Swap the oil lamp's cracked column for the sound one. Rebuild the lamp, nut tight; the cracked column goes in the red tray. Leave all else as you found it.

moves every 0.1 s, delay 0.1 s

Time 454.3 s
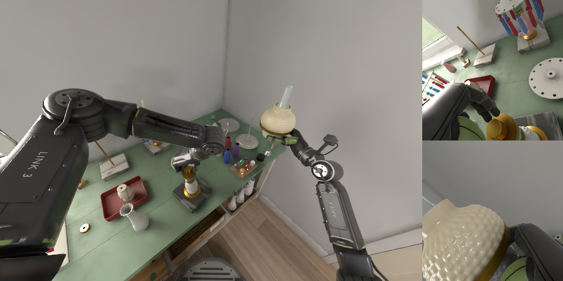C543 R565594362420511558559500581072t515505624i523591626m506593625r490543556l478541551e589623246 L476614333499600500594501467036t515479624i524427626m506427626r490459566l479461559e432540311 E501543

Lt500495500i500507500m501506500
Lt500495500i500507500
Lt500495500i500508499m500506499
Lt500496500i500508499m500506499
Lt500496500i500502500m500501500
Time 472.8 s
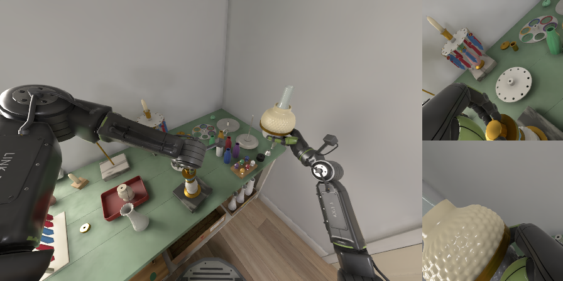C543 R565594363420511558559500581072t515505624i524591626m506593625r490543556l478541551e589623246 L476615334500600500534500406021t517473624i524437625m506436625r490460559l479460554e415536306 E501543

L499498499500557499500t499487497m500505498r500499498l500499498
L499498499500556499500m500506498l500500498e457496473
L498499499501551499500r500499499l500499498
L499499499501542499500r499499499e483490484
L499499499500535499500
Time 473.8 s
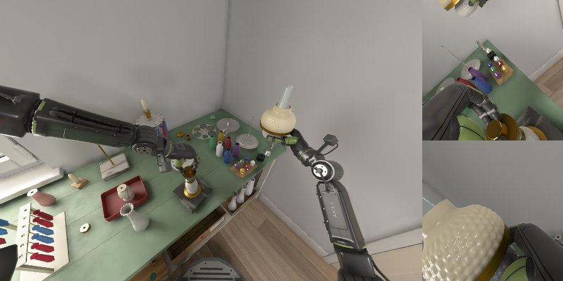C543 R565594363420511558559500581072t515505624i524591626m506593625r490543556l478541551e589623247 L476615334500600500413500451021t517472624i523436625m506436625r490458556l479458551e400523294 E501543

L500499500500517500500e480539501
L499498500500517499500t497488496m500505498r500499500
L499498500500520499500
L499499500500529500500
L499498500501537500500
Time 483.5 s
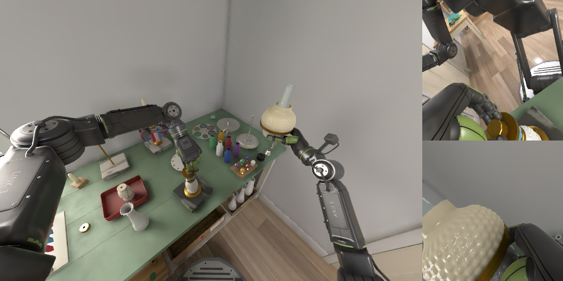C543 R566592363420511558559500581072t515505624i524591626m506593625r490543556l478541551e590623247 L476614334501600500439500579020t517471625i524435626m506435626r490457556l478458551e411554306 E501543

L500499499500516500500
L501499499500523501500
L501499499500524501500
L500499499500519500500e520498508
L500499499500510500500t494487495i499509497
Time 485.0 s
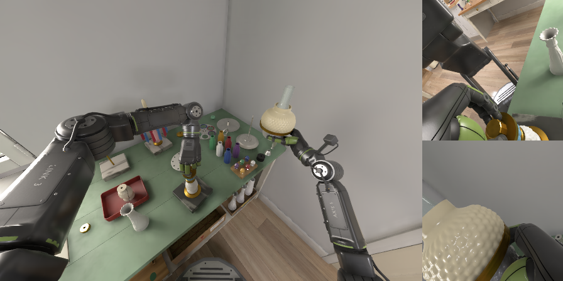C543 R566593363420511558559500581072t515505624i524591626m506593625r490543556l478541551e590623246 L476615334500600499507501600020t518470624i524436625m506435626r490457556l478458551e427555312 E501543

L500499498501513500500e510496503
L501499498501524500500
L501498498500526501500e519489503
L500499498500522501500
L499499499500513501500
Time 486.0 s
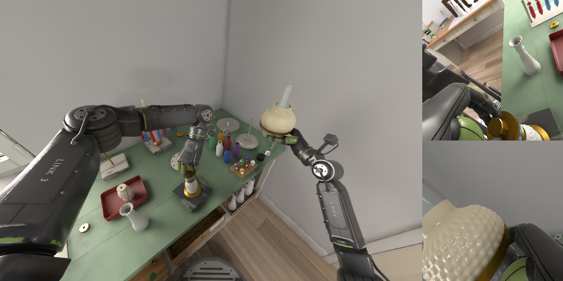C543 R565593363420511558559500581072t515505624i524591626m506593625r490543556l478541551e589623247 L476615334500600500544500590019t511470624i524435626m506437625r490457556l478458551e433550313 E501543

L498499500500499501500t500497499i500503499m500501499
L498499499500498501500t500501500i500499500m500499500
L497499499500497500500t499503500i500497500m500497500
L497499499500497500500t499505500i500495500m500495500
L498499499500497500500t502513500i499489499m500488499r500502504l500501501
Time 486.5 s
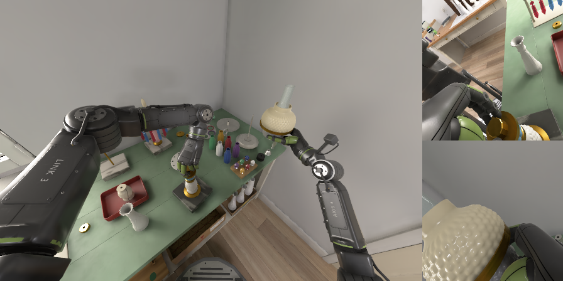C543 R565593363420511558559500581072t515505624i524591626m506593625r490543556l478541551e589623246 L476615334500600499540501592025t510473624i525431626m506433626r490457556l478458551e433550313 E501543

L499496498t504510500i499492499m500487499r500501504l500502505
L498483498501498500500i499496500m500493500r500502507l500501504
L496470497501497500500m500499500r500500504l500501503e494484498
L487466493500492500500t501500500r500500503l500500502e485475495
L476469489500485500500t501500501r500500502e474474492
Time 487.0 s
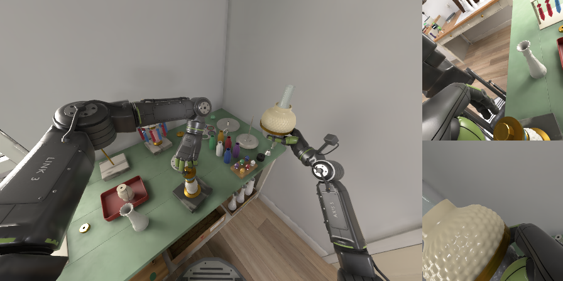C543 R565593362420511558559500581072t515505624i524591626m506593625r490543556l478541551e589623246 L475607333500600500536500593044t514482624i524424625m506423625r490459563l478460556e431547312 E501543

L469473486500477500500r500500502l501500502e460481486
L467476485500472500500r500500502e456488483
L467477485499469500500r500500502l500500502e454491479
L468478485499470500500r500501501l500500502e455492475
L467478485500470500500r500501501
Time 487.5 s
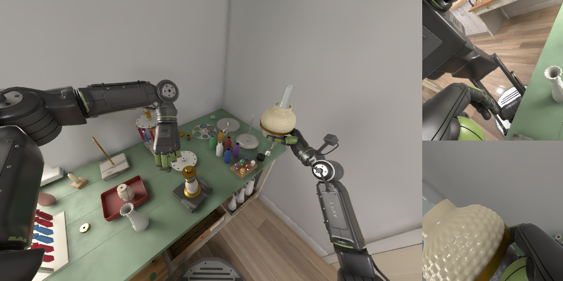C543 R566593362420511558559500581072t516505624i524591626m506593625r490543556l478541551e590623246 L458592326500600500484500599044t515482625i524424626m506423625r490459566l478460559e405536301 E501543

L467478485500470500500
L467478485500469500500
L468479485500470500500
L468478485499470500500
L467478485499469500500
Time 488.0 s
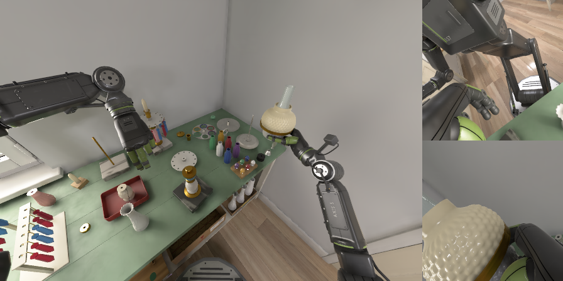C543 R566593363420511558559500581072t515505624i524591626m506593625r490543556l478541551e590623246 L443582319500600500438500578043t515482625i524424626m506423625r490460566l478460560e386535286 E501543

Rt505555483 L467478485500469500500
L468478485500470501500e476505457
L469478485500470501500e480507458
L468478485500470500500e482512458
L468478485500470500500
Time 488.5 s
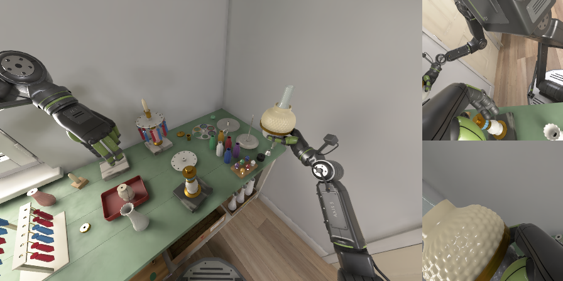C543 R566593363420511558559500581072t515505624i524591626m506593625r490543556l478541551e590623247 L424570311501600500404500527043t515482625i524424626m506423625r490460566l478460560e369540257 E501543

L468478485500470501500
L468478485500470501500
L469478485500470500500
L471479485500471500500
L474481486499474500500
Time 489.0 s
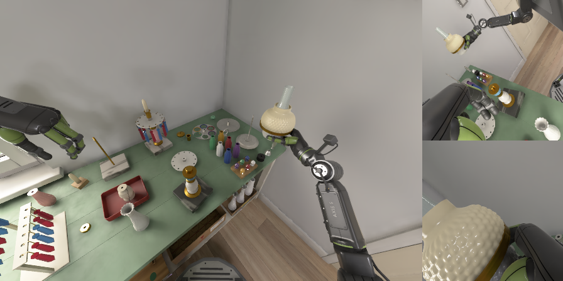C543 R566593363420511558559500581072t515505624i524591626m506593625r490543556l478541551e590623247 L407559304501600501404501472043t515482625i524424626m506423625r490460566l478460560e365550240 E501543

L479485489499480501500
L486489493500486501500
L494494496500493500500
L499498498500498500500
hold
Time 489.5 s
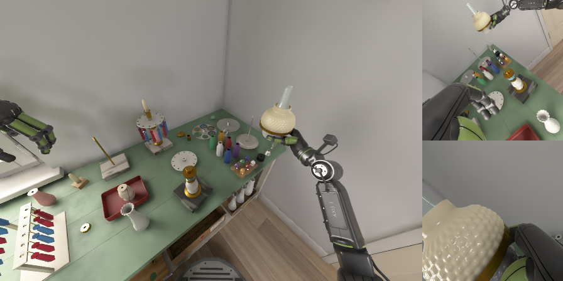C543 R566593363420511558559500581072t515505624i524591626m506593625r490543556l478541551e590623247 L400555301501600500413501451043t515482625i524424626m506423625r490460566l478460560e365553237 E501543

L501499498
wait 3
L501499498
hold
hold
L501498499
hold
B498503504
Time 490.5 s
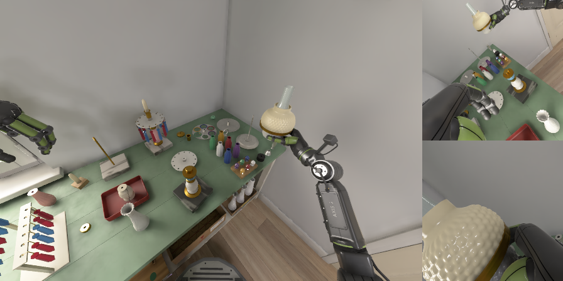C543 R566593363420511558559500581072t515505624i524591626m506593625r490543556l478541551e590623247 L401555301500600500413500451043t515482625i524424626m506423625r490460566l478460560e365553237 E501543

B492514516
B483528531
B475538543
B472542548
B474540544
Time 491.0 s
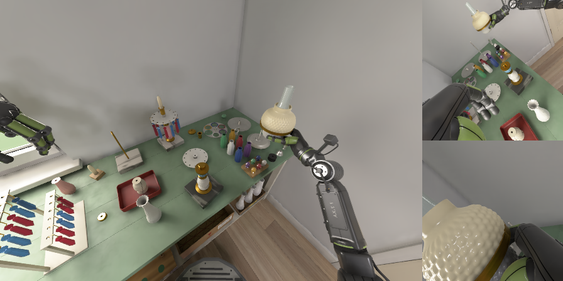C543 R565594362419511558559501581072t515505624i524591626m506593625r490543556l478541551e587623245 L399554300500600499413499451043t515482625i524424626m506423625r490460566l478460560e362554234 E501543

B481531534
B490516518
hold
hold
hold
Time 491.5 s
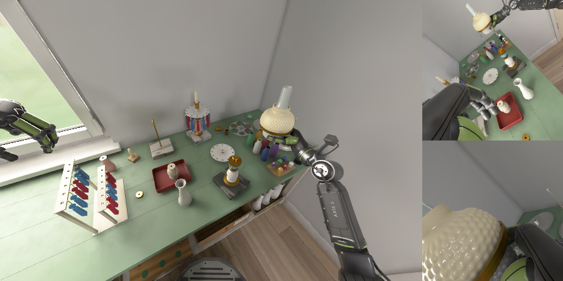C543 R567593363420511558559500581072t515505624i524591626m506593625r490543556l478541551e593623248 L403555302501600500413501451043t515482625i524424626m506423625r490460566l478460560e367553239 E501543

hold
hold
hold
hold
hold
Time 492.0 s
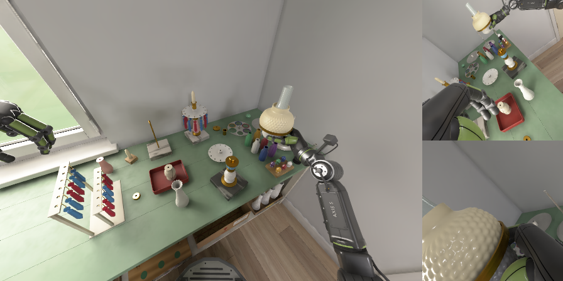C543 R566593363420511558559500581072t515505624i524591626m506593625r490543556l478541551e591623247 L401555301501600500413501451043t515482625i524424626m506423625r490460566l478460560e365553237 E501543

hold
R500498498
R488496493500498500500
R475494488500495499500 L499499497
R466493485500494499500
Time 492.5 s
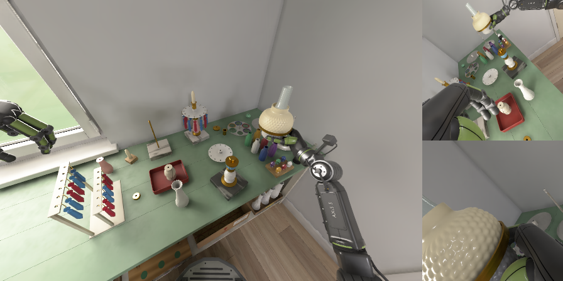C543 R562593361418511557557500582072t515505624i524591626m506593625r490543556l478541551e589623246 L401555301500600500413500451043t515482625i524424626m506423625r490460566l478460560e364553236 E501543

R463493484500493499500
R462494483500492499500
R461493483500492499500e486506501
R461493483500493499500
R462493484500493499500
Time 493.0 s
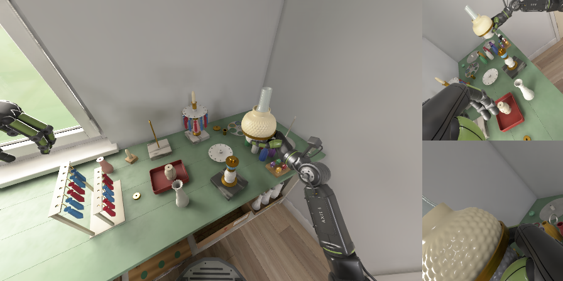C543 R541591353412513545546500589072t515505624i524591626m506593625r490543556l478541551e582626246 L401555301500600500413500451043t515482625i524424626m506423625r490460566l478460560e365553237 E501543

R465497484500493499500
R469502486500494499500
R479510490500496500500
R488517493500497500500
R496522496
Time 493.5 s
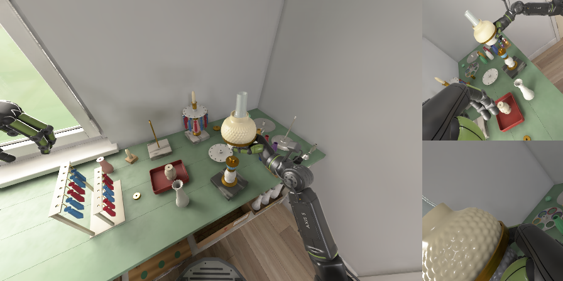C543 R526593347408515537537500593072t515505624i524591626m506593625r490543556l478541551e578628245 L401555301500600500413500451043t515482625i524424626m506423625r490460566l478460560e365553237 E501543

R500523498
R501520499
R501517499
R501508498
R501501498
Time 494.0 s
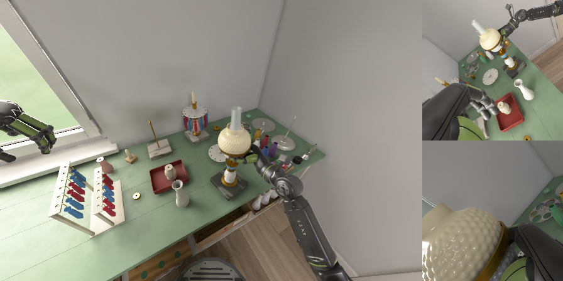C543 R524605347408515535536500593072t515505624i524591626m506593625r490543556l478541551e579628240 L401555301500600500413500451043t515482625i524424626m506423625r490460566l478460560e365553237 E501543

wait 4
R502497499
hold
R502497499
hold
hold
R501499499501500503500
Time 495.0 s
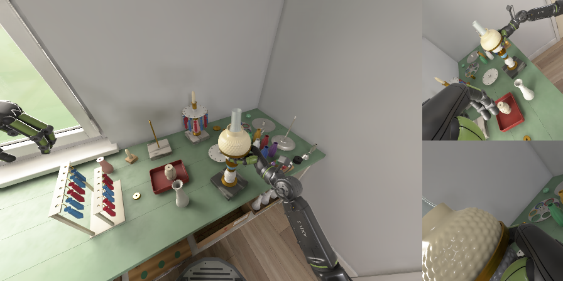C543 R524606347408515536536500593072t515505624i524591626m506593625r490543556l478541551e580628239 L401555301500600500413500451043t515482625i524424626m506423625r490460566l478460560e365553237 E501543

R500502498502500505500e499501496
R501505498502500504500
R501505498501500503500
R501506499
R501506499
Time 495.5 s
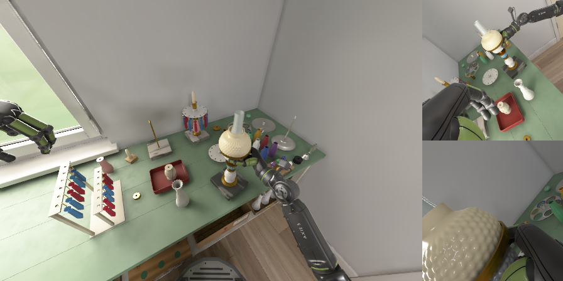C543 R524609347407509536536500593072t515505624i524591626m506593625r490543556l478541551e581628237 L401555301500600500413500451043t515482625i524424626m506423625r490460566l478460560e365553237 E501543

R502503499
hold
R502498499
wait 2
R502500499501500500500
R502504498
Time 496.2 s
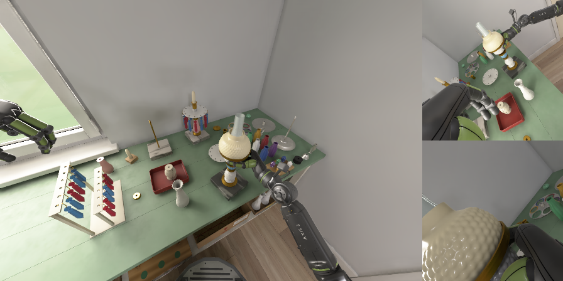C543 R524611347407509536536500593072t515505624i524591626m506593625r490543556l478541551e582628237 L401555301500600500413500451043t515482625i524424626m506423625r490460566l478460560e365553237 E501543

R502506498
R502505499
hold
R502501499
hold
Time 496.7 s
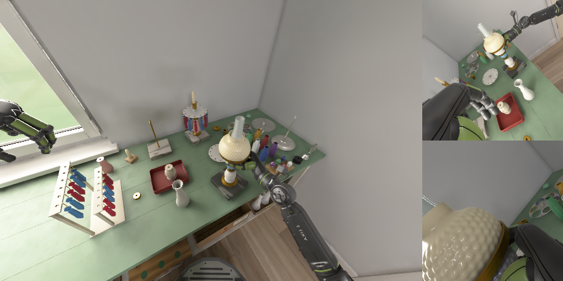C543 R524613347407509536536499593072t515505624i524591626m506593625r490543556l478541551e583627237 L401555301500600500413500451043t515482625i524424626m506423625r490460566l478460560e365553237 E501543

Rt507555483i496469497
R502502499t505543491i496476499m501476496
Rt501515500i498492501m500492500
Rt499499500i500501500m500501500
Rt500497499i500503500m500503500
Rt501496499i500505500m500505500
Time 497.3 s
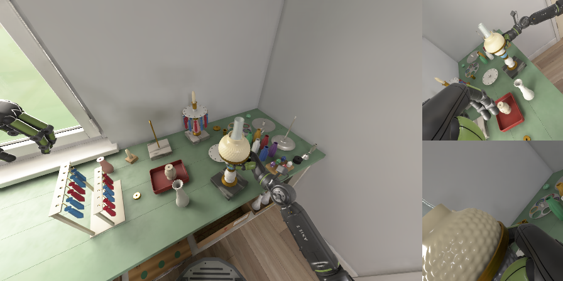C543 R524613347407509536536499593077t514502624i525593626m506595626r490543556l478541551e584627237 L401555301500600500413500451043t515482625i524424626m506423625r490460566l478460560e365553237 E501543

Rt501482498i499513499m500513500r500499502l501499504
Rt501479496i499512498r500498506l500499503
Rt500488498i499507498m500507499r500499504l501498506
Rt500499500i500501500l500499503
Rt500505502r500500502l500500503
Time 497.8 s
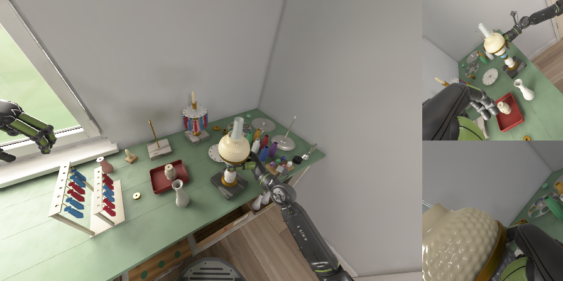C543 R524614347407509536536500593096t515484622i524606624m506607625r490541561l478539556e583627237 L401555301500600500413500451043t515482625i524424626m506423625r490460566l478460560e365553237 E501543

R502499499l500500502
R511499496r500500502
R520500493r500500502l501500502
R525500491r500500502
R525500490r500500502
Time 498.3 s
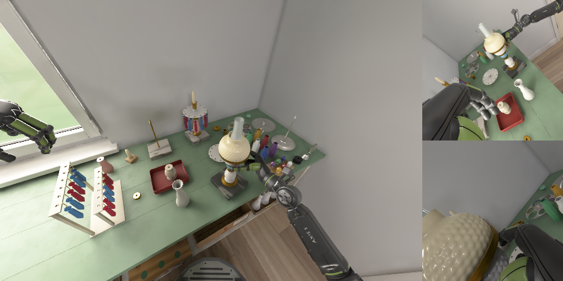C543 R530614345407509536536500593096t515487623i524606624m506607625r490541564l478539559e588625235 L401555301500600500413500451043t515482625i524424626m506423625r490460566l478460560e365553237 E501543

R525499490l500500501e527483490
R525500491r500499501e529480491
R525499491499500500500r500499501e532476493
R526497490e526478490
R530491489e513487483
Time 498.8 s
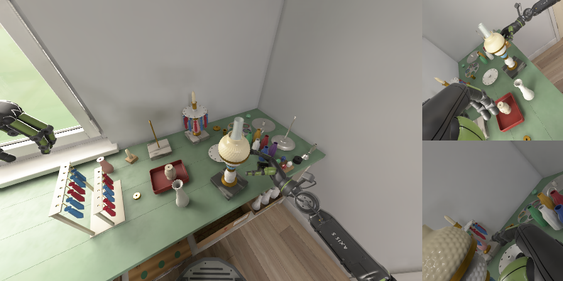C543 R544613339407510535536500593096t516487623i524606624m506607625r490540566l478539560e607613229 L401555301500600500413500451043t515482625i524424626m506423625r490460566l478460560e365553237 E501543

R534486487501500501500e506493478
R535482486e503494477
R534481487e503494480
R529485489e502495484
R522489492e501497489
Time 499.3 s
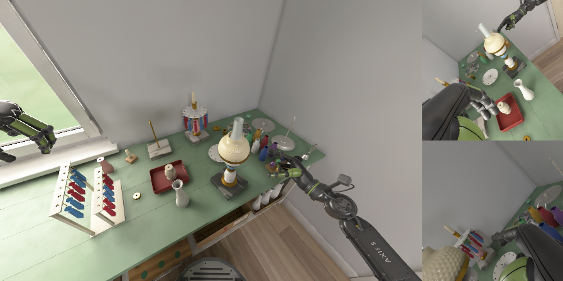C543 R561605333407509536536500593096t516487623i524606624m506607625r490540566l478539560e609609219 L401555301500600500413500451043t515482625i524424626m506423625r490460566l478460560e365553237 E501543

R511493496e500498494
Re499500498
R500500500
hold
hold
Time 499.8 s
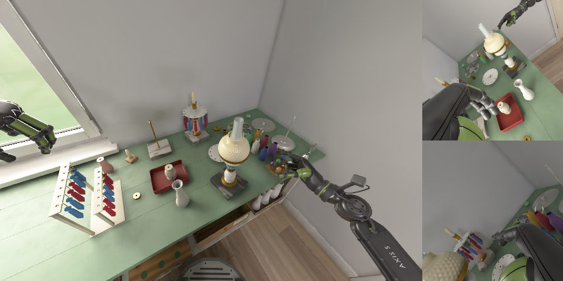C543 R564604331407509535536500593096t516487623i524606624m506607625r490540566l478539560e609608217 L401555301500600500413500451043t515482625i524424626m506423625r490460566l478460560e365553237 E501543

hold
hold
hold
hold
hold
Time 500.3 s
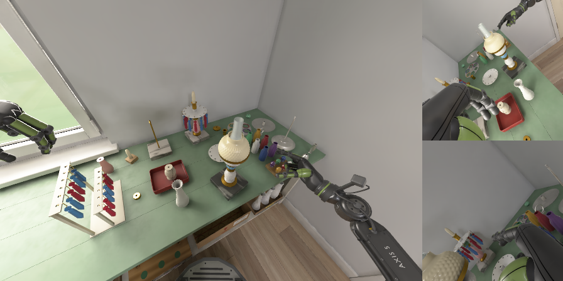C543 R564604331407509535536500593096t516487623i524606624m506607625r490540566l478539560e609608217 L401555301500600500413500451043t515482625i524424626m506423625r490460566l478460560e365553237 E501543

hold
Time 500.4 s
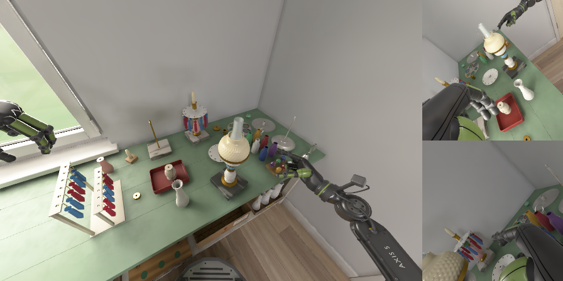C543 R564604331407509535536500593096t516487623i524606624m506607625r490540566l478539560e609608217 L401555301500600500413500451043t515482625i524424626m506423625r490460566l478460560e365553237 E501543

hold
hold
hold
hold
hold
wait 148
done
